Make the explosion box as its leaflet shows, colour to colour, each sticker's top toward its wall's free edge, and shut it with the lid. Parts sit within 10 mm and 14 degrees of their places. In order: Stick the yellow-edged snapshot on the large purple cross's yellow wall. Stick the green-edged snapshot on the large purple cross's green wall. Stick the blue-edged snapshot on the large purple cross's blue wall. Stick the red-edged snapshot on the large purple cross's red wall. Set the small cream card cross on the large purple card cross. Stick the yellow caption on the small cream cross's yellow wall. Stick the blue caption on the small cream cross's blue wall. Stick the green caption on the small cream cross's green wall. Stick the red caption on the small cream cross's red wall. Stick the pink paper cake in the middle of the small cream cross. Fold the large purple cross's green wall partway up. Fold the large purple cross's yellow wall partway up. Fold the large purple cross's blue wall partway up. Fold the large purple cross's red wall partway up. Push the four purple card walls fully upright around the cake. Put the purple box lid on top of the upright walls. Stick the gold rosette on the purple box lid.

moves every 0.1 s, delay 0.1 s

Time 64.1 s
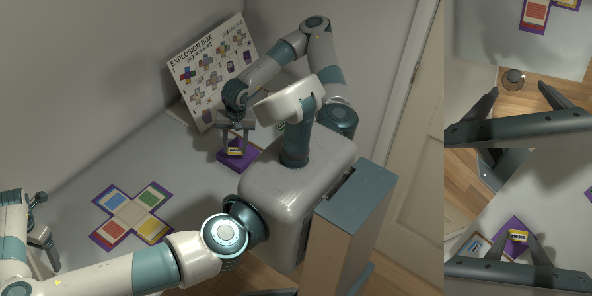C547 R507843562501600501402501521053e566758615 L372834449500600499594500467110e404750372

R451499450499545501500e420509482
R451499450500545501500
R451499450500546501500
R451499450500546501500
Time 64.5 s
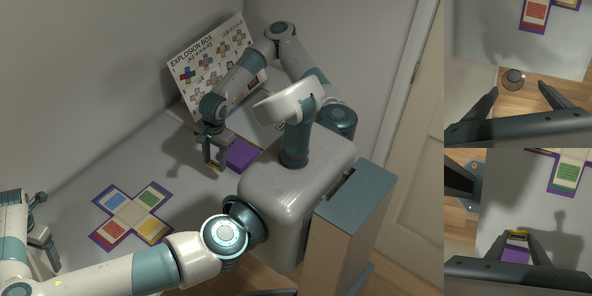C547 R487843543501600500431500573053e539761608 L372834449500600500594500467110e404751372

R451499450500546501500
R452500451500545501500e437509463
R452500451500545501500
R451499451500546501500
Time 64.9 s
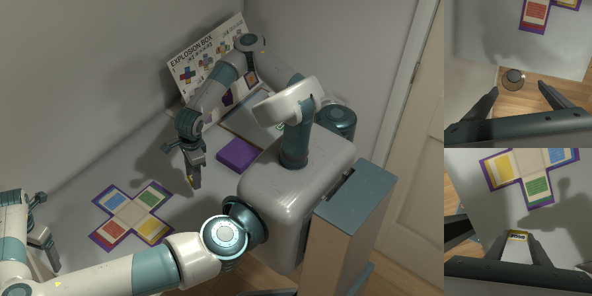C547 R470843526501600500478500598053e516764596 L372834449500600500594500467110e404750372

R451499450500546501500
R451499451500545502500
R453499452500543502500
R456501456500541502500
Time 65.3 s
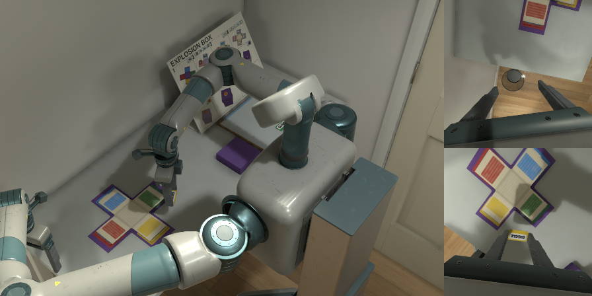C547 R453843509501600500531500595053e499768580 L372834449500600500594500467110e404750372

R464510463500535501500
R472521472500527501500
R484527483500516501500e487517478
R493526493500508501500
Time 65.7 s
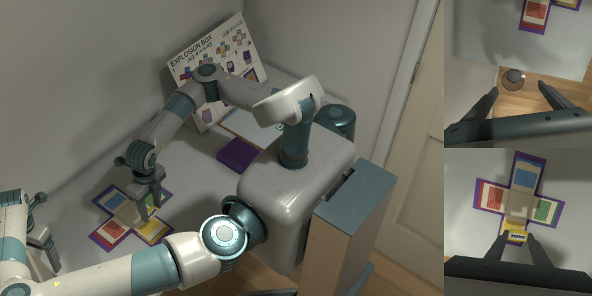C547 R442849498501600500562499579053e490773568 L372834449500600500594500467110e404750372

R499517499
hold
hold
hold
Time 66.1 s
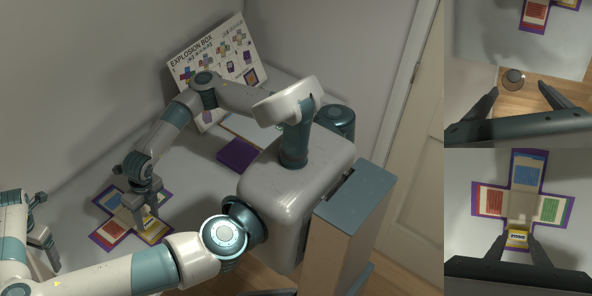C547 R442853498500600500564500577053e490775567 L372834449500600500594500467110e404750372

hold
R501506500
R501513501500499501500
R501516501
R501514500
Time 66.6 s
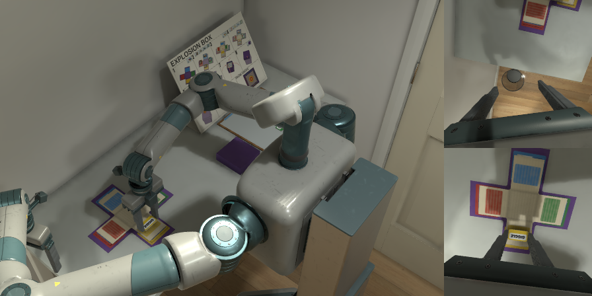C547 R442856498500600500563500578053e490777567 L372834449500600500594500467110e404750372

hold
R502503500500500500510
R502500500500500500509
hold
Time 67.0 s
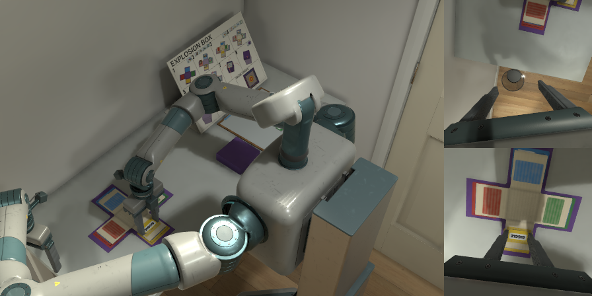C547 R442859498500600500563500578063e490778567 L372834449500600500594500467110e404750372

hold
hold
R501495500
R501491500
R501491500
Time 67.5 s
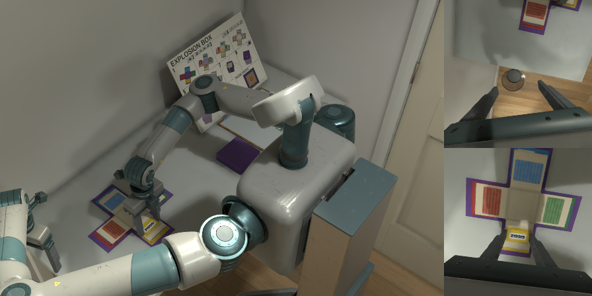C547 R442858498500600500563500578062e490778567 L372834449500600500594500467110e404750372

hold
hold
hold
R501499501500500500469
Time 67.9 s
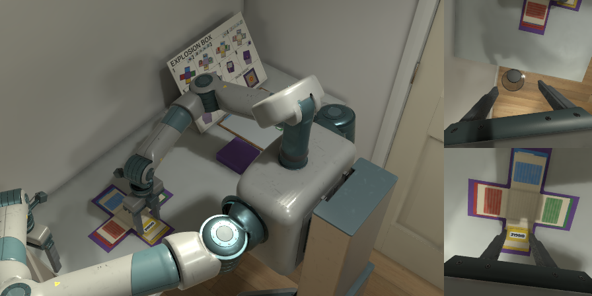C547 R442857498500600500563500578062e490777567 L372834449500600500594500467110e404750372

hold
hold
hold
R501501500
R501506500
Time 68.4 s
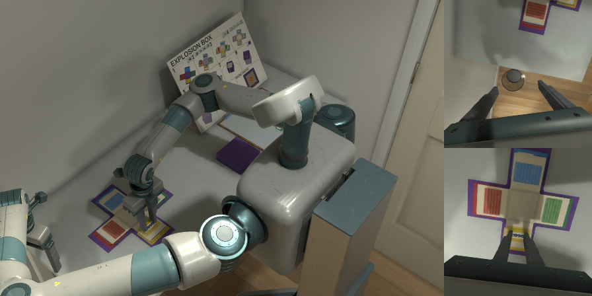C547 R442857498500600500563500578031e490777567 L372834449500600500594500467110e404750372

R501508500
R502506500
hold
hold
R502493500
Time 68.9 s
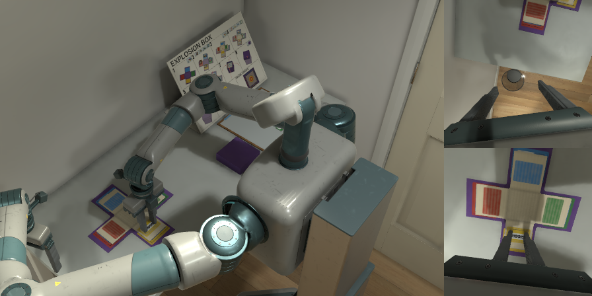C547 R441858498500600500563500578031e490778567 L372834449500600500594500467110e404750372

R503482501
R509467506
R517458513500500501539
R531465524
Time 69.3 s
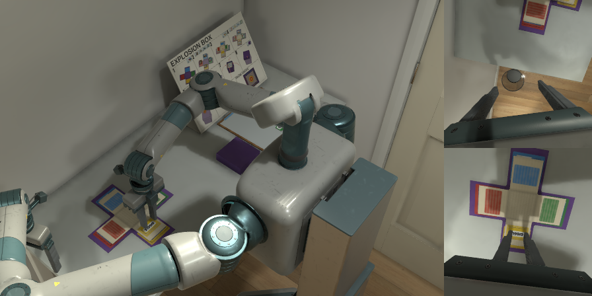C547 R445848501499600500563500578046e491773570 L372834449500600500594499467110e404750372

R543478533500500500500
R553491542
R558496547
R562499550e555496551
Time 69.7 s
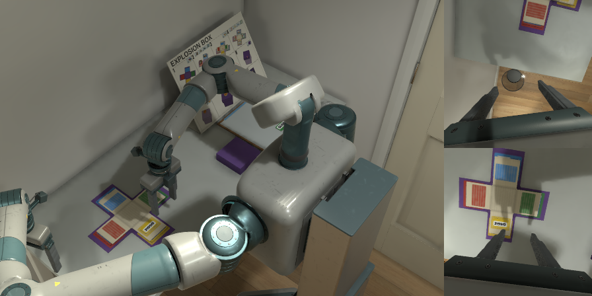C547 R462845515499600500563501578070e504770585 L372834449500600500594499467110e404750372

R563499550e559496548
R564500550e564495546
R563500550e569496543
R564500550e575497540
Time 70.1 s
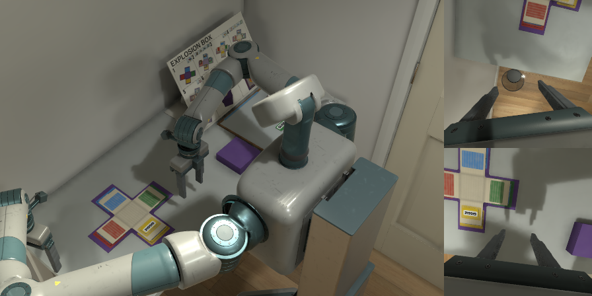C547 R480844529498600500563501578070e525768601 L372834449500600500594500467110e404750372

R564500550e579495535
R563500550e585495531
R563500550e591493526
R563500550e595492519
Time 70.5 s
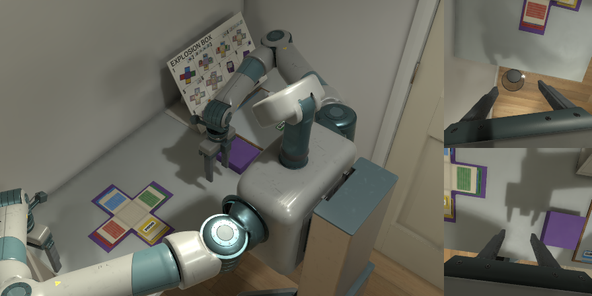C547 R501845546499600500563501578070e554766613 L372834449500600500594500467110e404750372

R563500550
R562499550
R563499550
R563500550
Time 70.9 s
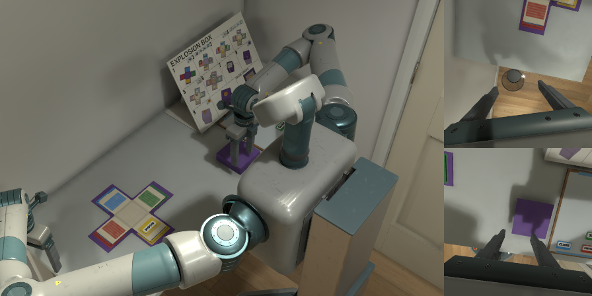C547 R522845564499600500563501578070e590764615 L372834449500600500594500467110e404750372

R562500549
R559500547
R555501544
R546508536
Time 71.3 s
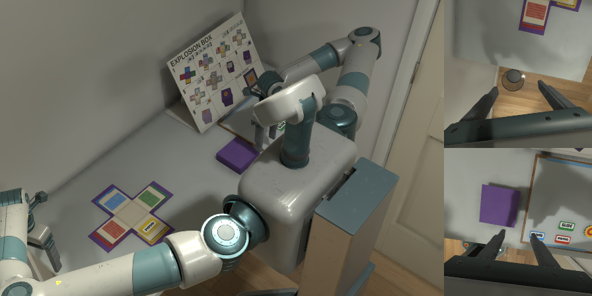C547 R542845580499600499563501578070e623762606 L372834449500600500594500467110e404750372

R535515528
R521521516
R511521508
R504515502
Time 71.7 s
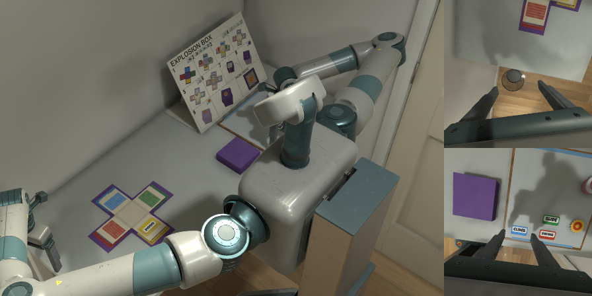C547 R552852587500600500563500578070e633762600 L372834449500600500594500467110e404750372

hold
hold
hold
hold
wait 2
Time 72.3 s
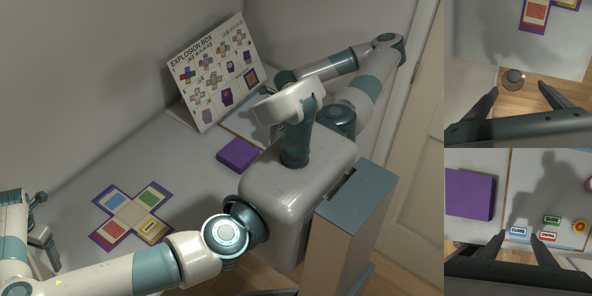C547 R552853587500600500563500578070e633762600 L372834449500600500594500467110e404750372

R499499499
hold
hold
hold
R500507501500501500500
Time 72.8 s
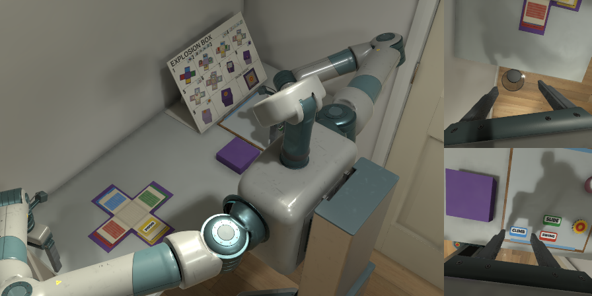C547 R551853587500600500563500578070e632762600 L372834449500600500594500467110e404750372

R499515502
R499519502
R499516500
R500510500
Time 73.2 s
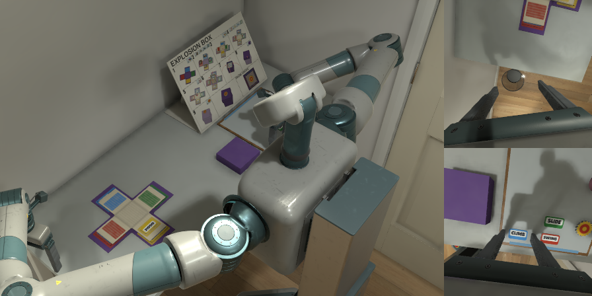C547 R551858588500600500564500577070e630764601 L372834449500600500594500467110e404750372

R501504499500500500473
hold
hold
hold
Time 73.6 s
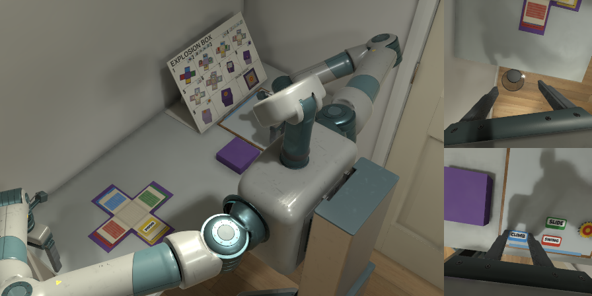C547 R551859588500600500564500577053e630764602 L372834449500600500594500467110e404750372

R500498500
R500490500
R499479499
R493465495
R483457491e487490509
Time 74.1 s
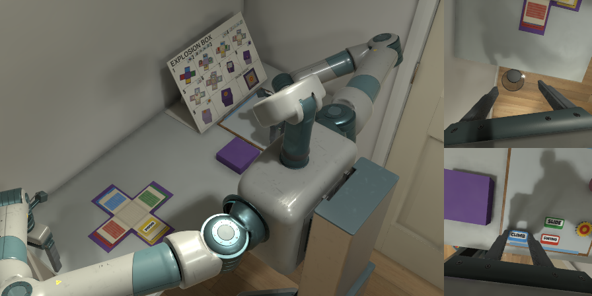C547 R550852587500600500564500577053e631763601 L372834449500600500594500467110e404750372

R467462484e463492519
R452475478e441494528
R440488471
R433495468
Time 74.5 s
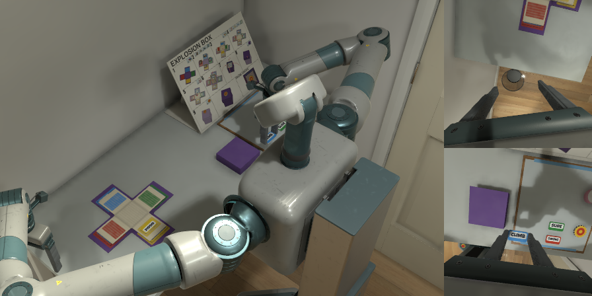C547 R536844581500600500564500577053e615761609 L372834449500600499594500467110e404750372

R430498466
R430499465e404505515
R430499465e404503507
R429499466e406501500
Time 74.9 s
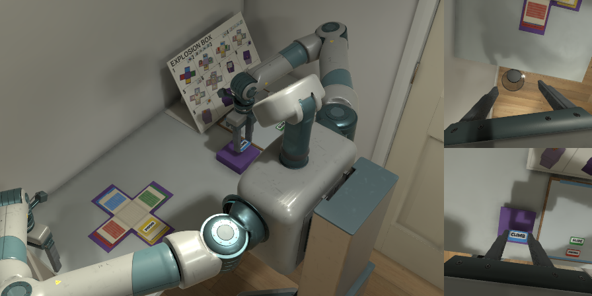C547 R509843569501600500564500577053e582762615 L372834449500600499594500467110e404751372

R429499466
R429499466
R429499466
R429499466
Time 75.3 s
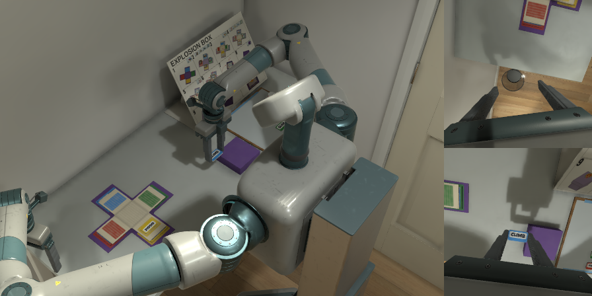C547 R484843557501600500564500577053e552763612 L372834449500600500594500467110e404750372

R430499466e425504473
R430499466e428500469
R430500467
R429500467
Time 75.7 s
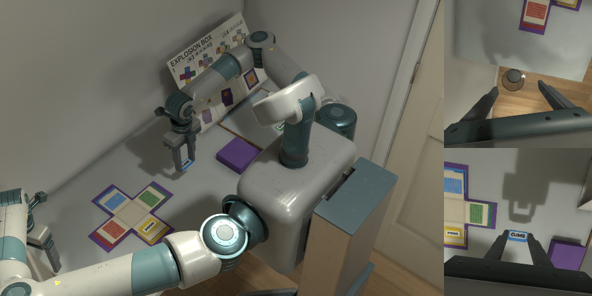C547 R463843547501600500564500577053e526764602 L372834449500600500594500467110e404750372

R429499467
R429499467
R430499468
R430499468
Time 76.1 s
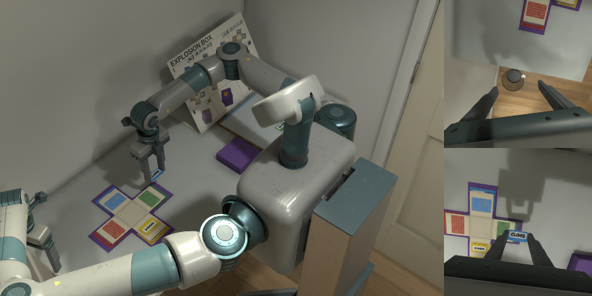C547 R438843536501600499564500577053e505765587 L372834449500600500594500467110e404750372

R434500469
R439502472
R450511478
R462521484
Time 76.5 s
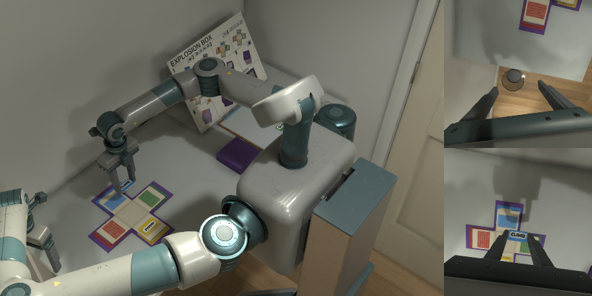C547 R417845526501600499564500577053e489767568 L372834449500600500594500467110e404750372

R478526492
R490525497
R498516501
R501508502
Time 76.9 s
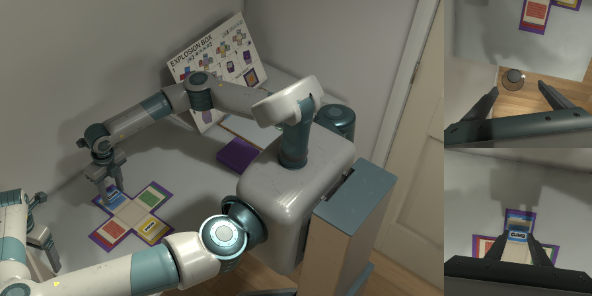C547 R410853523500600500564500577053e486772562 L372834449500600500594500467110e404750372

hold
hold
hold
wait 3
R503499501
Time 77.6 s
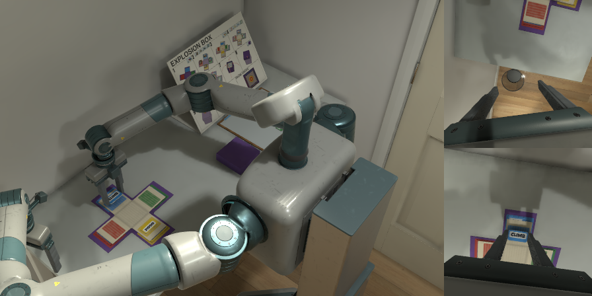C547 R410854523500600500564500577053e486772562 L372834449500600500594500467110e404750372

hold
hold
hold
hold
R501505499501499500500
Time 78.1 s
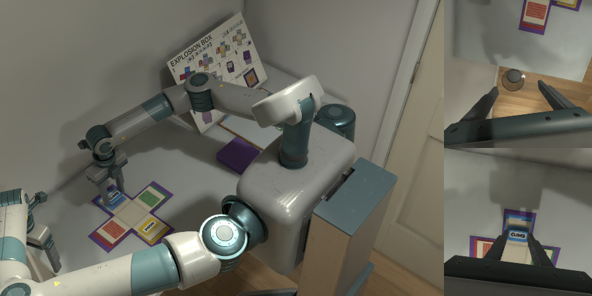C547 R411854524500600500564500577053e486772562 L372834449500600500594500467110e404750372

R501511499
R501515499
R501512499
R501507500
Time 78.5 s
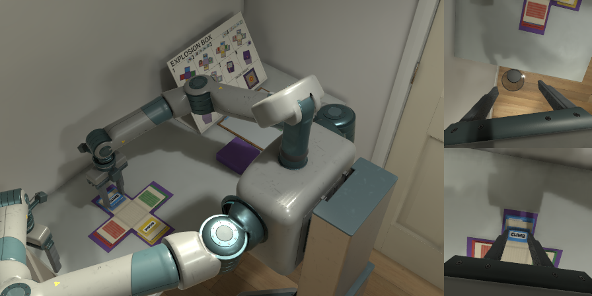C547 R411858523500600501563499578053e486775561 L372834449500600500594500467110e404750372

R502503500500500501510
R502500500500500500509
hold
R501499500
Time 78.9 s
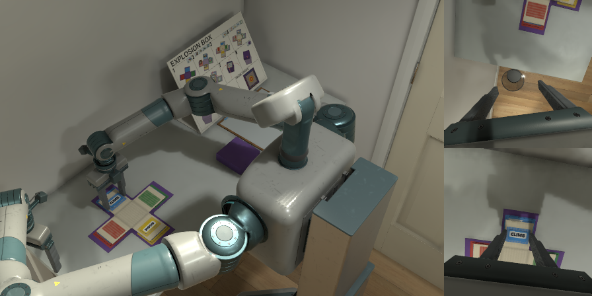C547 R411859523500600501563499578062e486775561 L372834449500600500594500467110e404750372

hold
R501495500
R502491500
R502491500
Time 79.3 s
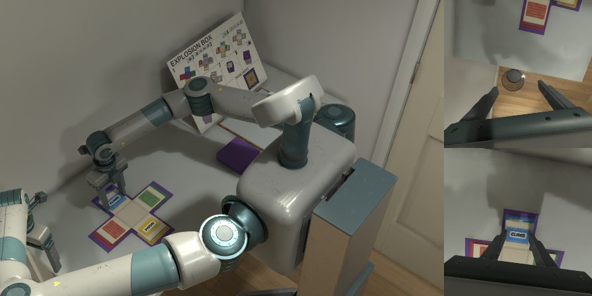C547 R411858523500600501563499578062e486775561 L372834449500600500594500467110e404750372

R502494500
hold
hold
R501499500500500501469
hold
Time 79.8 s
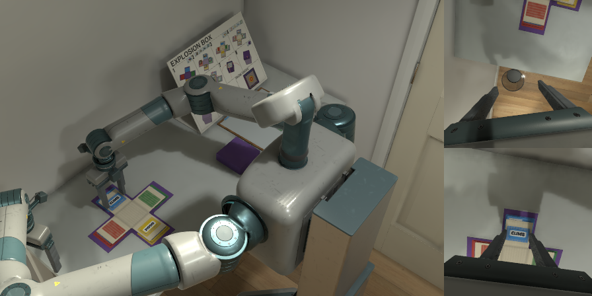C547 R411857523500600501563499578062e486774561 L372834449500600500594500467110e404750372

hold
hold
R502501500
R502506500
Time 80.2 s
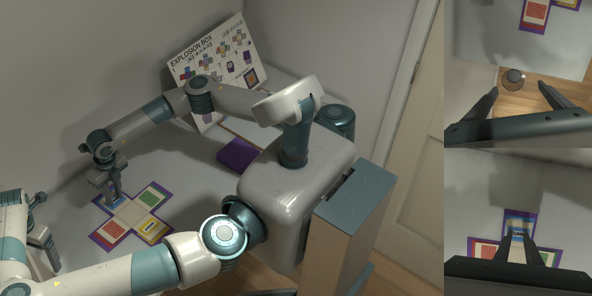C547 R411857523500600501563500578031e486774561 L372834449500600500594500467110e404750372

R502508500
hold
R501502500
hold
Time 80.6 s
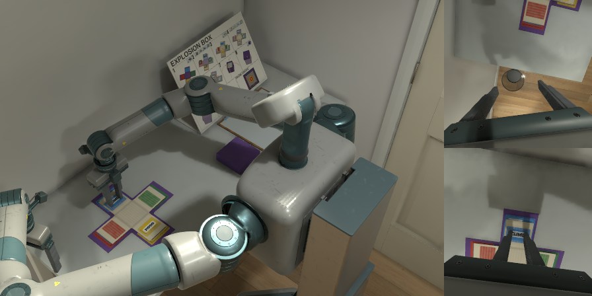C547 R411859523500600501563500578031e486775561 L372834449500600500594500467110e404750372

hold
R501492500
R503481501500499500500
R509466505500495500500
R520457512500489500539
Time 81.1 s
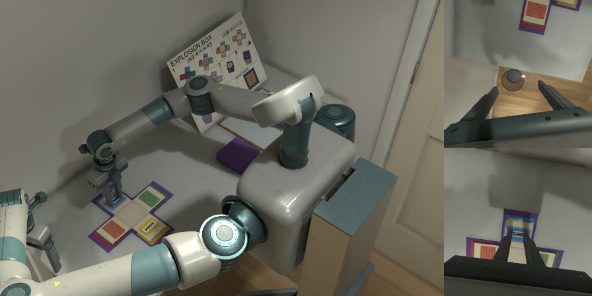C547 R411856523500600501562500578031e486772563 L372834449500600500594499467110e404750372

R535464521500480500500
R548477529500471500500
R560491536499464499500
R566496541499460499500
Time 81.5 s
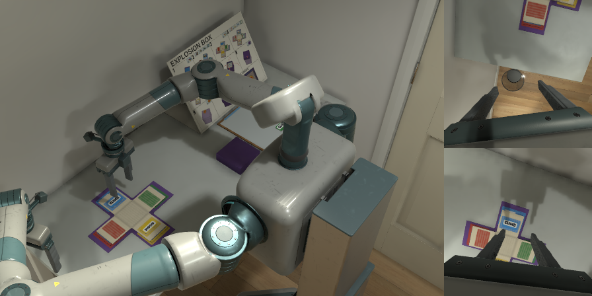C547 R422845530499600501541500591070e497766578 L372834449500600500594500467110e404750372

R569499543500459499500
R570500543500458499500
R571500542500457499500e559493545
R571500542500457498500
